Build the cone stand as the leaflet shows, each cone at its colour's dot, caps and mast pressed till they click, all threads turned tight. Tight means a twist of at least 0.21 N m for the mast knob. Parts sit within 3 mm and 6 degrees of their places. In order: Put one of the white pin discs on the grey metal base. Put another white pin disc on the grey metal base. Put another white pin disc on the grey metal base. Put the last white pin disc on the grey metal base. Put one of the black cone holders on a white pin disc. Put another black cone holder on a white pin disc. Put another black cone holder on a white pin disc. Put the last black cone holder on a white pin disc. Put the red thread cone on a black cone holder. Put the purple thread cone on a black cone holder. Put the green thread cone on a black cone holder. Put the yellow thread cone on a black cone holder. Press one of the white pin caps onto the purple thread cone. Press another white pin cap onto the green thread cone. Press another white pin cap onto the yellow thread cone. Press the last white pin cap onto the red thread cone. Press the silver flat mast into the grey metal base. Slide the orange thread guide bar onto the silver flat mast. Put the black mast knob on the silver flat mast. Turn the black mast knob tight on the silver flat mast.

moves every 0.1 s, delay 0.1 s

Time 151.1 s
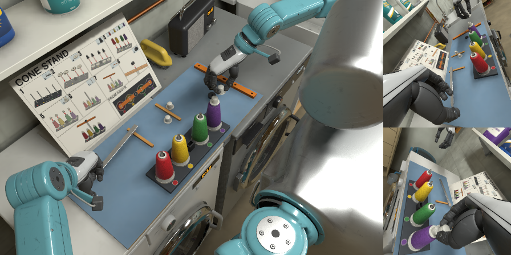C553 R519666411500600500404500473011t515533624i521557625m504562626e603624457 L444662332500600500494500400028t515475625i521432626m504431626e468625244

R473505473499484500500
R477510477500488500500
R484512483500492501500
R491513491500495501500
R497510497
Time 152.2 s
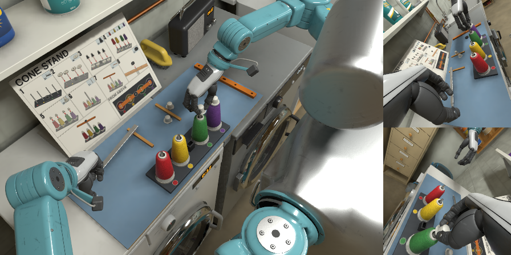C553 R506671398500600500415500448011t516533624i521557625m504562626e584628454 L444662332500600500494500400028t515475625i521432626m504431626e468625244

R500507500
R500505500
R500505500
R500505500
hold
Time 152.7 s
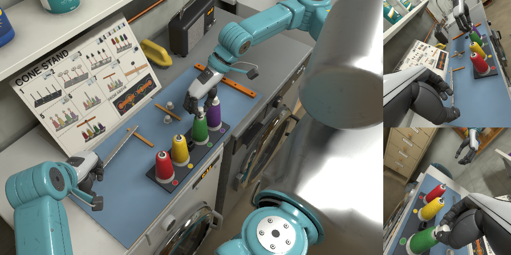C553 R506674398498600499415498448011t516533624i521557625m504562626e585630455 L444662332500600500494500400028t515475625i521432626m504431626e468625244

hold
hold
R500504500500500501500
R501509500500500502500
R501510500
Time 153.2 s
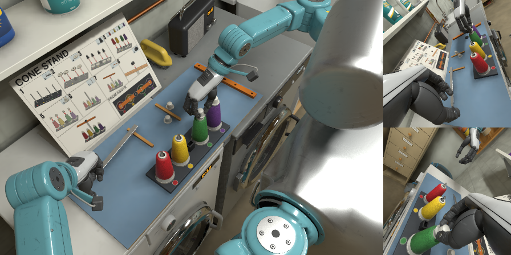C553 R506676398497600499415497448011t516533624i521557625m504562626e585631455 L444662332500600500494500400028t515475625i521432626m504431626e468625244

R500509500
R500508500m501491496
R500509500t502516495i499493497
Rt503518494i499492497
Rt503519494m500490496
R501503500
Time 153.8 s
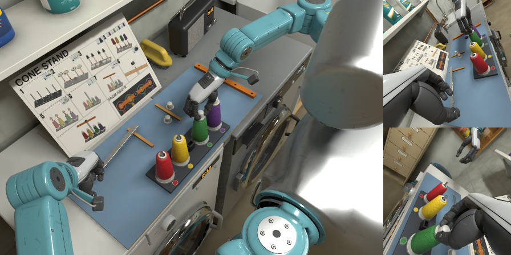C553 R506677398495600499415496448011t516533624i521557624m504561626e586633455 L445662332500600500494500400028t515475625i521432626m504431626e468625244

R501498500e501496501
R500497500e500494501
R500497500t502515495i500493498m501490496
Rt503517494i500492497m501490495
Rt503518494i500491497m501489495
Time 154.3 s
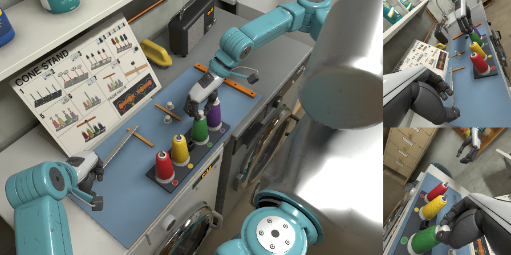C553 R506677398497600499415497448011t516533624i521557625m504562626e585631455 L444662332501600500494500400028t515475625i521432626m504431626e468626244

hold
Rt501509497i499495498m500494497
Rt499500500i499500500m499500500
Rt500499500i500501500m500501500
Rt500499500i500502500m500503500
Rt500498500i500502500m500504501
Rt500498500i500503500m500504500
Rt500493500i500508500m500506500
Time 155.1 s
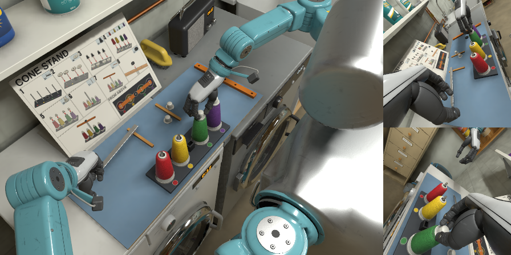C553 R506676398496600499415496448016t516531625i521560625m504564626e586631455 L444662332500600500494500400028t515475625i521432626m504431626e468625244

Rt500495500m500504499
hold
hold
R499496501500501500500
R497489503500503500500i500501500
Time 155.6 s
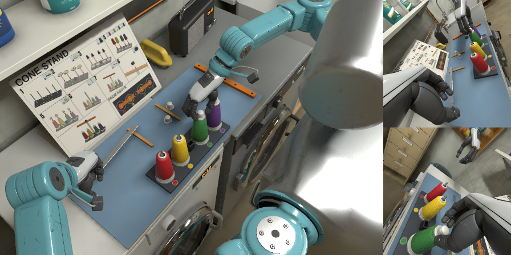C553 R506676398496600499415496448028t515525625i521567625m504569625e585631455 L444662332500600500494500400028t515475625i521432626m504431626e468625244

R492488506500507500500m500499500
R487494510500512500500
R482502513500516499500
R479509515500518499500
R479515516500519499500
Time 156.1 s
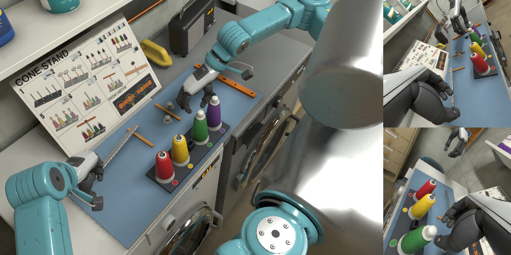C553 R501673402497600499407497462028t515525625i521568625m504568625e583629454 L444662332500600500494500400028t515475625i521432626m504431626e468625244

R479519517500520500500
R478520517500520500500
R478522517500519499500
R478523517500519499500
R478525517500520499500
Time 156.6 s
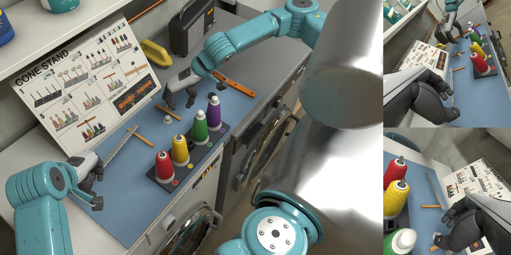C553 R490683410499600499400499496028t515525625i521568625m504568625e576634451 L444662332500600500494500400028t515475625i521432626m504431626e468625244

R479525515500519500500e484511490
R482525514501517500500
R486525511501513500500
R490523507500509500500
R494517504500505500500
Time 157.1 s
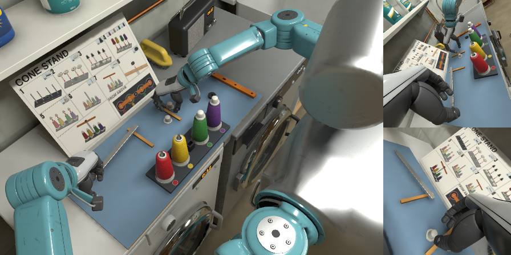C553 R480696418500600500404500527028t515525625i521568625m504568625e568641446 L444662332500600500494500400028t515475625i521432626m504431626e468625244

R498508502
hold
hold
R500500500
R500501500
R500507500
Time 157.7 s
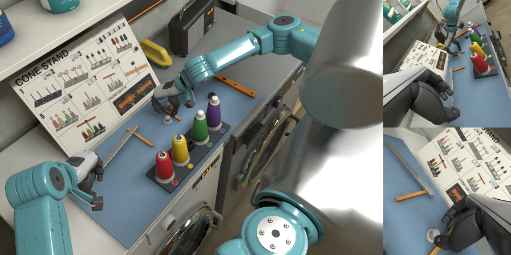C553 R478700419500600500405500532028t515525625i521568625m504568625e567643445 L444662332500600500494500400028t515475625i521432626m504431626e468625244

R499514499
R499517499
R500516499501500501500
R500513500
R500509500
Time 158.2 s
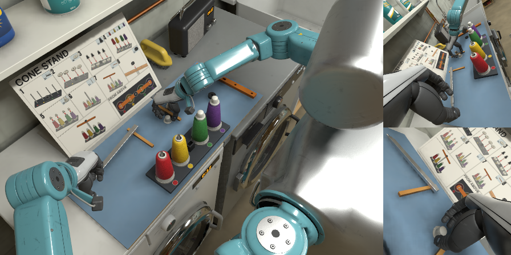C553 R478707419500600500405500532028t515525625i521568625m504568625e567647444 L444662332500600500494500400028t515475625i521432626m504431626e468625244

hold
R500501500
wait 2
Rt500506500i500496500m500495500
hold
Rt500506500i500496500m500494500
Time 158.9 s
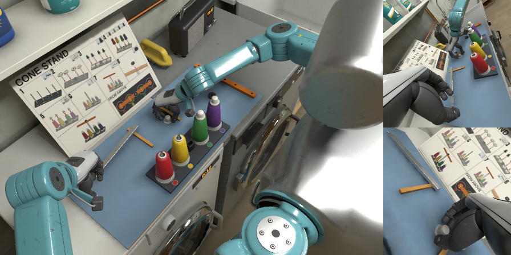C553 R478709419499600500405499532023t515528625i521567625m504566626e567648443 L444662332500600500494500400028t515475625i521432626m504431626e468625244

Rt500505500i500496500m500494500
Rt500505500i500496500m500494500
Rt500500499i500496500m501500499
Ri500496500
Ri500496500
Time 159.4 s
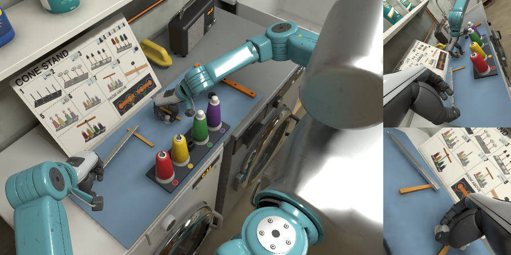C553 R478709419499600501405499532014t516532625i521561625m504561626e567648443 L444662332500600500494500400028t515475625i521432626m504431626e468625244

Rt500501500i500500499m500499500
Rt500507499i500498499m500497500
Rt500510498i500497498m500496499
Ri500496499
R500496500t500509497i499495498m500496498
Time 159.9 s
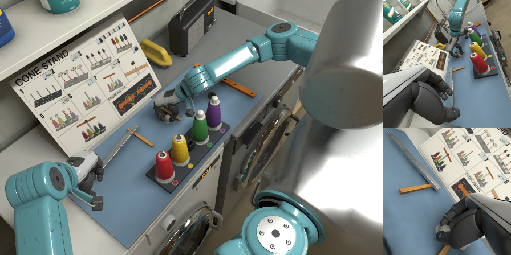C553 R478709419499600500405499532011t516534624i521559624m504561625e567648443 L444662332500600500494500400028t515475625i521432626m504431626e468625244

R500488499t500510497i499494498e499491503
R501478496t500511497i499493498m500495498e499486504
R503470491500499499500e498483504
R505463484500498499500e498482503
R507460478500497500500e496481502
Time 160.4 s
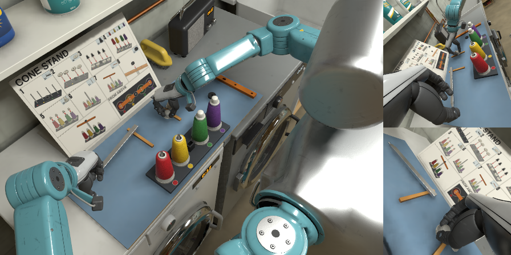C553 R479699417500600501405500531010t516534624i521558625m504561625e567644445 L444662332500600500494500400028t515475625i521432626m504431626e468625244

R508461472499497500500e494481500
R509464467499496500500t501513495i500492497m500494498
R510467463500496500500t501515495i500491497
R512470461500495499500t500511496i500493497m500495498
R512473460500495499500
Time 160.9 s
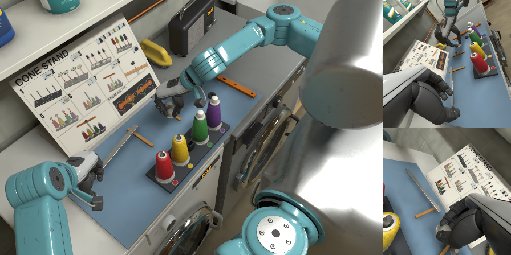C553 R484680400499600500403499525009t516534624i521558625m504560625e563635444 L444662332501600500494500400028t515475625i521432626m504431626e468625244

R512477460500495499500t500512496
R511482462500495500500t501511496i499494498
R510487467500496500500e486490489
R507494475500497500500e489493491
R505502484
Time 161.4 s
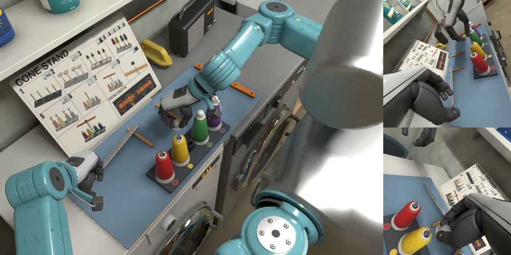C553 R489670381499600500401499517010t516534624i521558624m504560625e555629439 L444662332501600500494500400028t515475625i521432626m504431626e468625244

R502505493500498500500
R501503497
hold
hold
hold
R500504499502500501500
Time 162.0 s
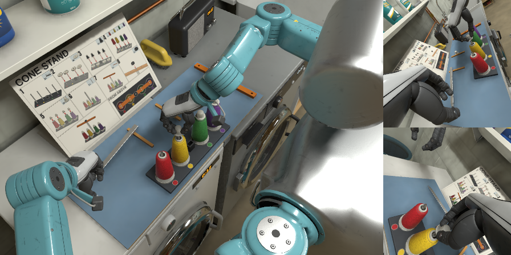C553 R490671378499600500401499514010t516534624i521558624m504560625e553629437 L444662332500600500494500400028t515475625i521432626m504431626e468625244

R501507498504500502500
R501507498
R500506500t500511497m501495498
R500505501
R500505500
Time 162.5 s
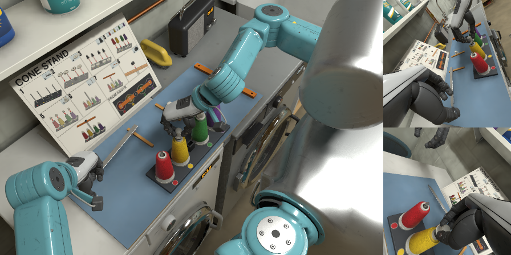C553 R490673378498600504401497514010t516534624i521558624m504560625e552630436 L444662332500600500494500400028t515475625i521432626m504431626e468625244

R500503500
hold
hold
R500500500
hold
R500502500501500501500
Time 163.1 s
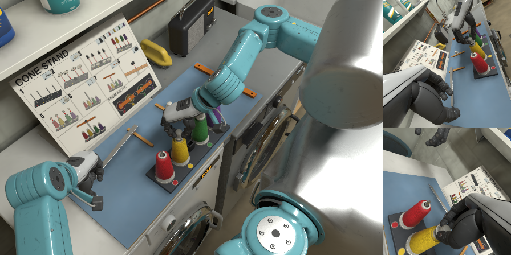C553 R490675378498600504401497514010t515534624i521558624m504560625e553631436 L444662332500600500494500400028t515475625i521432626m504431626e468625244

R500506499502500501500
R500509499
R500509500
R500508500
R500509500t500514496i500493498m500494498
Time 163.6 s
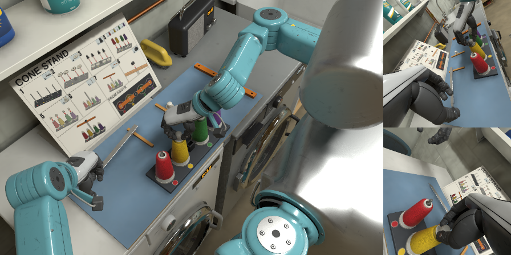C553 R490677378496600506401495514010t515534624i521557624m504560625e552632436 L444662332500600500494500400028t515475625i521432626m504431626e468625244

Rt500515495i500492497
Rt501518494i500491497
R500505500
R500500500m501494497
R500497500
R500497500
Rt500515495i499492497
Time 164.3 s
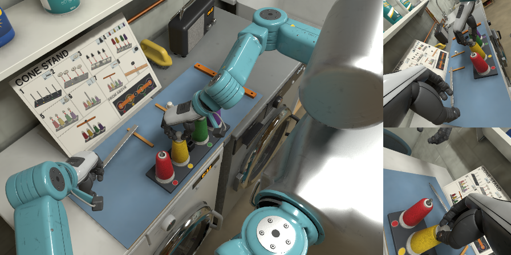C553 R490677378497600506401496514009t515534624i521557624m504560625e552632436 L444662332501600500494500400028t515475625i521432626m504431626e468625244

Rt501517494i499491496m500492497
hold
Rt500513496i500493498m500494498
Rt500504499i500498499m500498499
Rt500499500i500501500m500501500
Rt500499500i500502500m500502500
Rt500499500i500502500m500502500
Rt500498500i500502500m501503500
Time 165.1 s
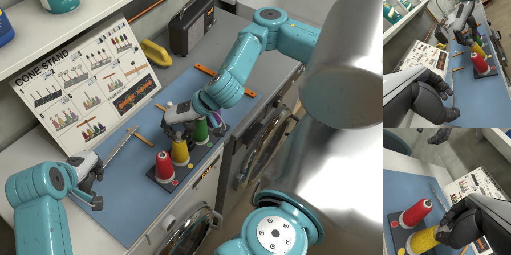C553 R490677378497600506401496514013t515532624i521559625m504562626e552632436 L444662332500600500494500400028t515475625i521432626m504431626e468625244

Rt500495499i500506500m500505499
Rt500493500i500507501m500505500
Rt500495500i500507501
hold
R500499500
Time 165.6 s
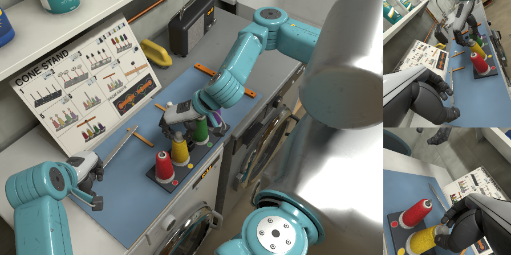C553 R490676378497600506401496514026t515526624i521566625m504567625e552632436 L444662332500600500494500400028t515475625i521432626m504431626e468625244

R499493504500501500500
R498488509500504500500
R496490522500508500500e507491508
R493498534499512500500e512495512
R491507543498515500500
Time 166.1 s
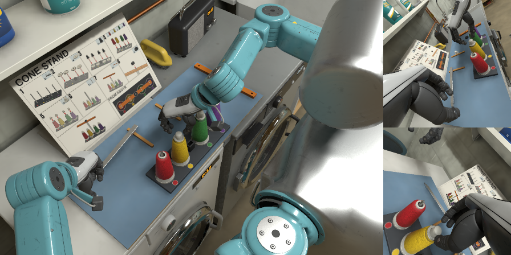C553 R489673382497600506402496520028t515525624i521568626m504568625e553630437 L444662332500600500494500400028t515475625i521432626m504431626e468625244

R491514547498516499500
R491518548499517499500
R490520548499517500500
R490522547499516500500
R491523546499516500500
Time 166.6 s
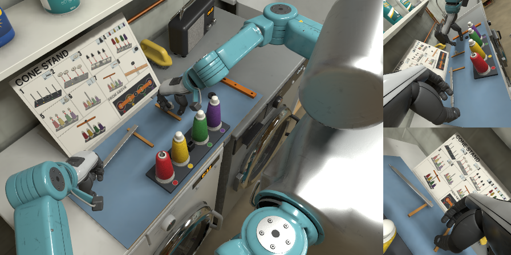C553 R485680406499600503412498547028t515525624i521568626m504568625e561633443 L444662332500600500494500400028t515475625i521432626m504431626e468625244

R491525545499516500500e507509503
R491525543499515500500e505508501
R493525538499513500500e503510500
R494524532499511501500e501511499
R496522522499508501500
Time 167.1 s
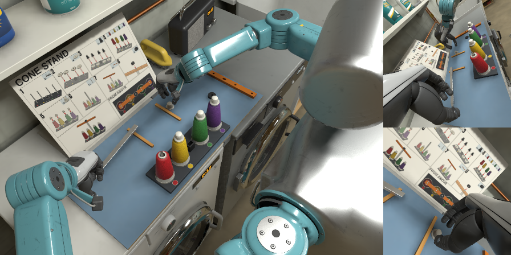C553 R480693428501600500428500569028t515525624i521568626m504568625e564639444 L444662332500600500494500400028t515475625i521432626m504431626e468625244

R497518513500505500500
R499511505
hold
R500500500
hold
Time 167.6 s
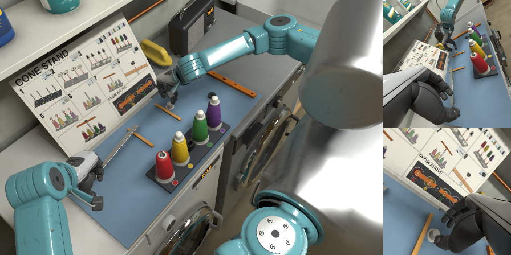C553 R479700435500600500434500575028t515525624i521568626m504568625e564643443 L444662332500600500494500400028t515475625i521432626m504431626e468625244

hold
R499507500
R499514499500500501500
R499517499
R500515500
R500512500
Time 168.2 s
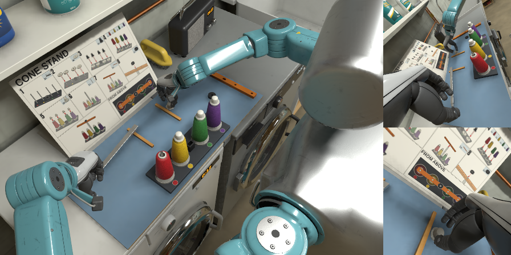C553 R479705435500600500434500575028t515525624i521568626m504568625e564645443 L444662332500600500494500400028t515475625i521432626m504431626e468625244

R500509500
R500505500
hold
hold
hold
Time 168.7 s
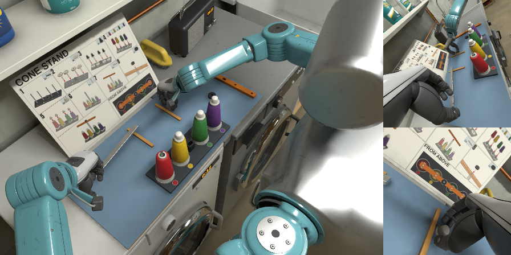C553 R479709435499600500434500575028t515525624i521568626m504568625e564647442 L444662332500600500494500400028t515475625i521432626m504431626e468625244

Rt500505500i500494500m500495500
hold
Rt500505500i500494500m500495500
Rt500504500i500494500m500495500
Rt500504500i500494500m500495500
Rt500504500i500495500m500495500
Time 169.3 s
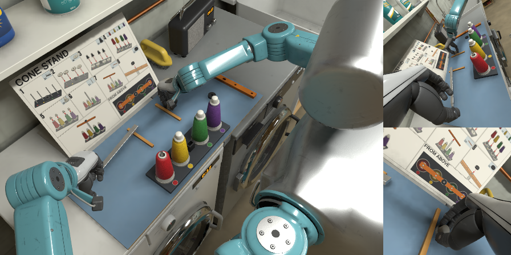C553 R479709435499600500434500575014t515531624i521560626m504561626e564647442 L444662332500600500494500400028t515475625i521432626m504431626e468625244

Rt500503499i499497499m500499499
Rt501511497i499494497m500497498
Rt501518494i499490495m500495497
Rt501519493i499489495m500494497
R500496499i499488495m500493497
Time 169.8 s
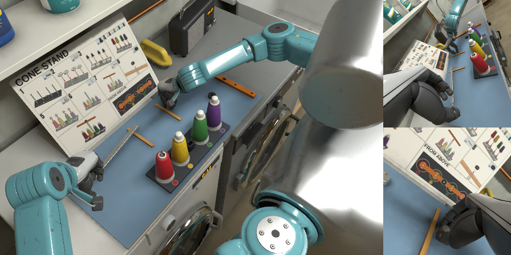C553 R479709435499600500434500575010t516533624i521557625m504560625e564647442 L444662332500600500494500400028t515475625i521432626m504431626e468625244

R500488498i499488496
R500479492500499500500
R500473483500497500500e496485502
R500471473500495500500
R500472464500493499500
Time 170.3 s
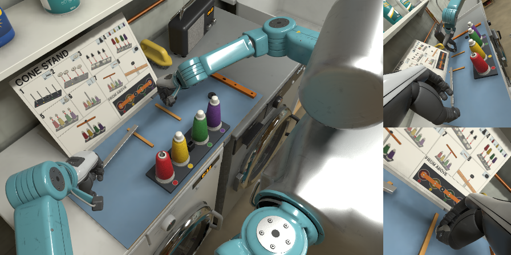C553 R479699430499600500432499573009t515534624i521557625m504560625e563644443 L444662332500600500494500400028t515475625i521432626m504431626e468625244

R500474458500492499500
R500476455500491500500
R500476455500491500500
R501478455500490500500e484488488
R501478454500490500500e483487487
